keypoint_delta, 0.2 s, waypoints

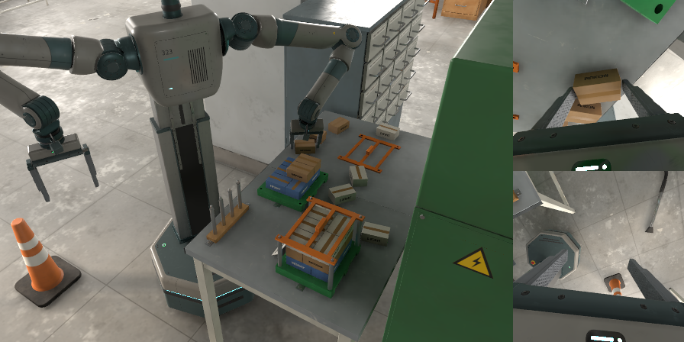R -581 787 970, 0 100 0, -90 0 -43, 128. L 162 1042 1530, 0 91 42, -100 0 0, 99. Base. Camera 1070, -3 61 79, 100 4 0

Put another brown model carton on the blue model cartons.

R500500500 L500501500527499500475499500 B500500500
